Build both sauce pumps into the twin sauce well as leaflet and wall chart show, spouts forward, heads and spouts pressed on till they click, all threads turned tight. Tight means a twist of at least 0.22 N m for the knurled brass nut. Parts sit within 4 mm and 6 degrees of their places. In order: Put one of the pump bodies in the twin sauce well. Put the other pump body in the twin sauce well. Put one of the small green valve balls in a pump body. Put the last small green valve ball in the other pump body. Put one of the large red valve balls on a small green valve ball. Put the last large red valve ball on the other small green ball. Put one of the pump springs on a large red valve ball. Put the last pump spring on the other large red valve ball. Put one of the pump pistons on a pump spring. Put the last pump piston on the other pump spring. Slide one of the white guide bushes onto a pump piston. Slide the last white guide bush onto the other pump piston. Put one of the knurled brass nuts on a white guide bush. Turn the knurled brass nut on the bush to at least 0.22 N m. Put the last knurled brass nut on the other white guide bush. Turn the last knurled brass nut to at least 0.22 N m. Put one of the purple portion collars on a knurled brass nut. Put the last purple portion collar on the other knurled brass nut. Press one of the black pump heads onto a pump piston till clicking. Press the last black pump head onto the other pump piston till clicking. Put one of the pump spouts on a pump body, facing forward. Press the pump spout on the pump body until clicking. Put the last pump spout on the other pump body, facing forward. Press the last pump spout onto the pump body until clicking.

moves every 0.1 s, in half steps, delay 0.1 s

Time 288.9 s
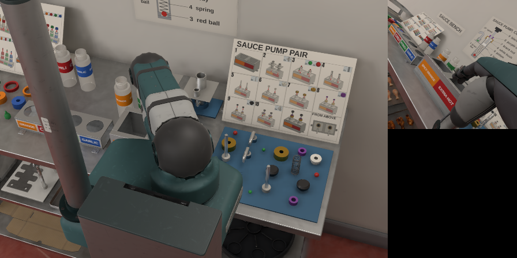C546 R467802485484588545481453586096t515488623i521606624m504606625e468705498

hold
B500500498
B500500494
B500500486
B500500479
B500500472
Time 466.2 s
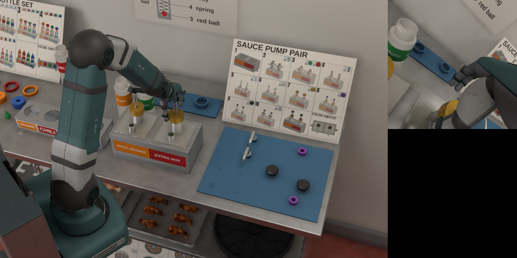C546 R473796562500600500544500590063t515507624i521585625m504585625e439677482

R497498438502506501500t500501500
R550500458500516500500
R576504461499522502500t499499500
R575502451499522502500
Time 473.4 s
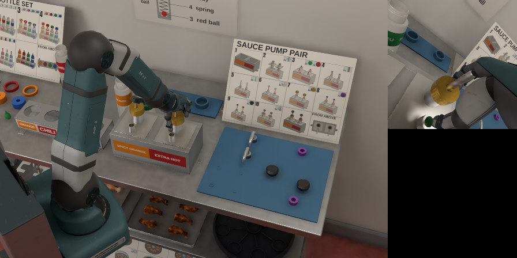C546 R480798548500600500554500584064t515509624i521590625m504586625e439675477

R527500560498496499500i500497500
R478504554498488499500i500499500
R440500539500484500500
R428498544502482501500
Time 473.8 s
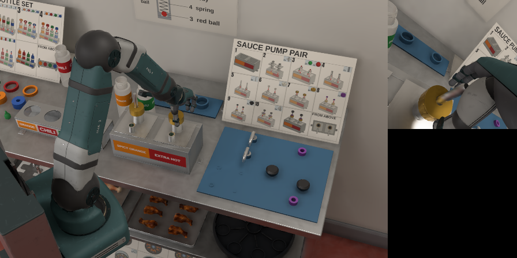C546 R481798557500600500551500586064t511505624i521585626m504585625e442677481

R434500526500484500500t505505501
R439502473t504506501
R471498439502502501500t501502500
R526496448502512501500
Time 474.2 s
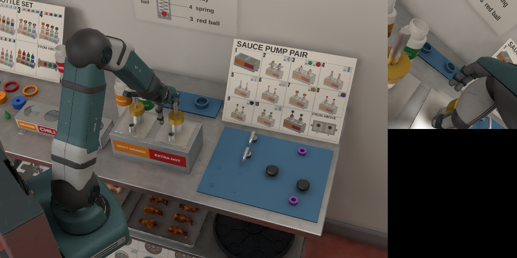C546 R469798557500600500543500590061t516509625i521585626m504585625e437676482

R567502465500518500500t499499500
R579504452499522502500
R559500451498514499500m498495499
R525498482497498494500
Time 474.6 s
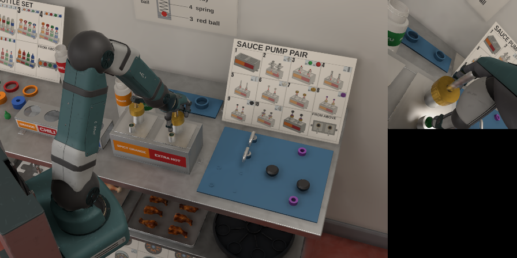C546 R480798548500600500554500584064t515508625i522590625m504586625e439675477

R502500517494484490500i500495500m500500499
R493502531494478490500m501501501
R489502526494478490500t500504500i500501500m501495501
R485500521496478491500i500503500m500495501
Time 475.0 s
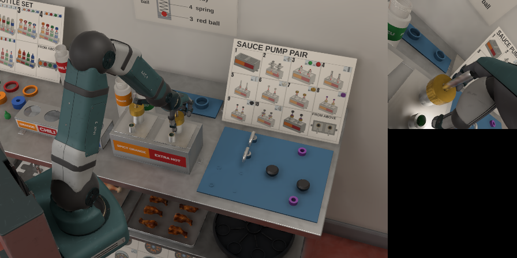C546 R481798551506600497544500590061t515508625i521584625m504585625e440675478

R483500520497480489500m500495500
R483500518497480489500t500503500m500494500
R486500512496484491500t500504500m500494500
R491500507498492496500m500494500
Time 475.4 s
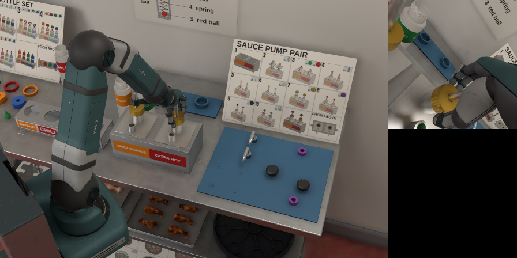C546 R478798554514599496531500595055t515512625i521587625m504578626e439676480

Rt500504500m500494500
R499500502500500500500t500499500m500494500
Rt501504499i500497500m500498499
Rt501517498i500489500m500495498
Rt503529494i500482499m500492497
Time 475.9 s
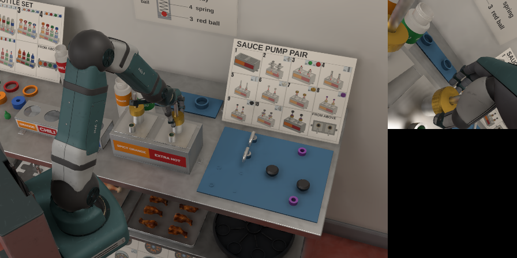C546 R477798555515599495528500596051t515513624i521586625m504573626e439676481

Rt503531493i500483498m500490497
Rt503531492i500485497m500484496
Rt502531492i499486497m501482495
R502500501501504503500m501482495
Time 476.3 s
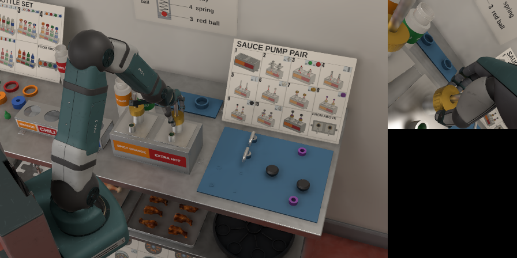C546 R477798555515599495528500596042t515518624i521575625m503574626e439676481

R503500499504514509500
R504500500505522515500i500488497
R504500500507524516500
R505500499507524516500
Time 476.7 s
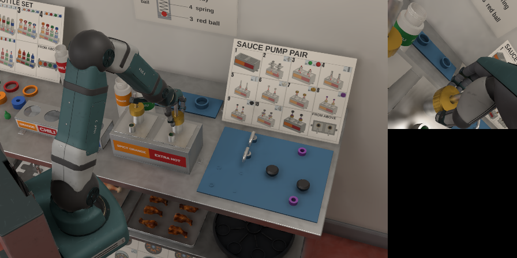C546 R477798555508600497538500592042t513517625i521574625m504574626e439676481

R505500499508524514500
R505500499506522513500t506532491i499489498
R505500499506522513500
R505500499506520513500
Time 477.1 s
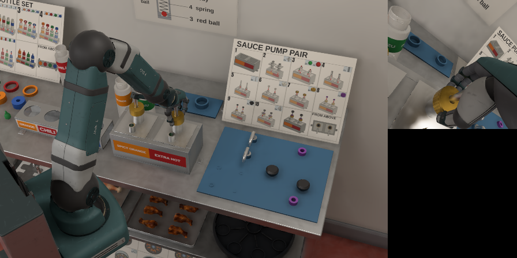C546 R477798555499600501552500586041t512517624i522573625m504574626e440676480

R504500498507518511500
R504502498505514507500t510533491
hold
hold
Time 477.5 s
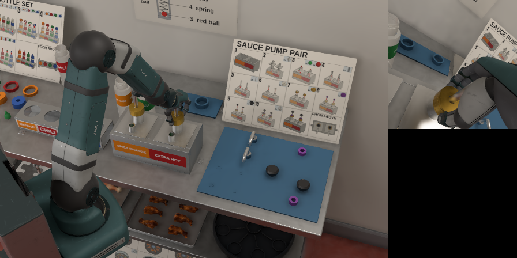C546 R477798555493600506560499580041t509517624i522573625m505574626e440676480

Rt512533491
hold
Rt513533491i498490498
hold
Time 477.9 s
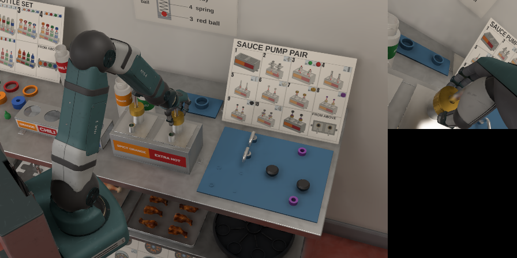C546 R477798555493600506560500580041t510517624i522573625m505574626e440676480

hold
Rt513533491
Rt513531492m500485496
Rt506515498i499495499m500492498
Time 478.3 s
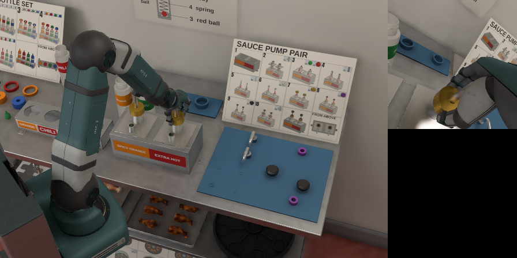C546 R477798555493600506560499580041t512517624i521573625m504574626e440676480

Rt499500500i500501500m500500501
Rt498498500i500503500m500502500
Rt499496500i500505500m500504500
R504500498t501490499i500512500m500511499
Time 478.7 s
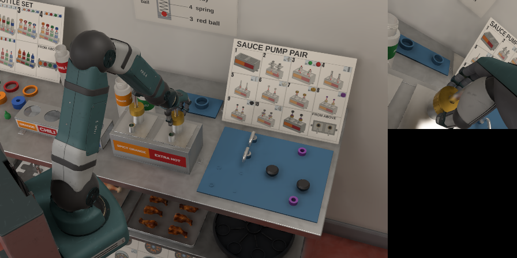C546 R477798555493600506561500580046t511515625i521575625m504576626e440676480

Rt503489499i500511500m500511499
Rt503494500i500506500m500507499
Rt502500500
Rm500499500
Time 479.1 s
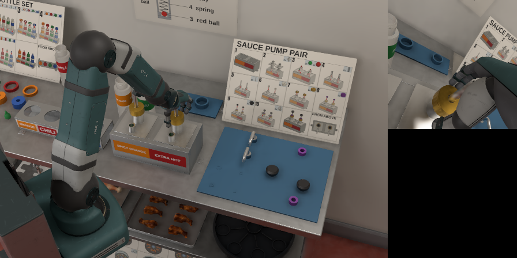C546 R478798555492600506561500579065t514506624i521586625m504586625e440676480

Rt501502500
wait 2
R498500499497490494500
R497500501494480487500
R496500502493474484500
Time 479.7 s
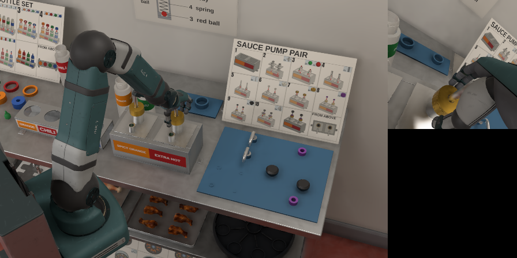C546 R478798555495600504557499582062t515508624i521585625m504585625e440676480

R496500502491474483500
R497500501491474483500
R497500501493474484500t500506500i500494500m500495500
R497500501493476484500
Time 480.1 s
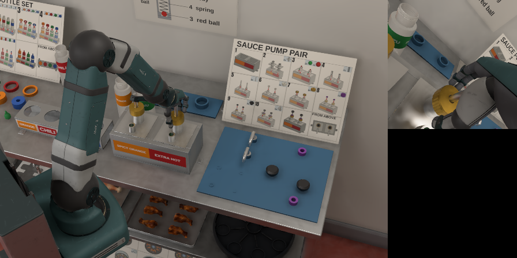C546 R478798555507600498541499591062t515508624i521585625m504585625e439676480

R497500501492476486500m500495500
R497500501494484490500t500505500i500495500m500495500
Rt500504500i500495500m500495500
Rt500504500i500495500m500495500
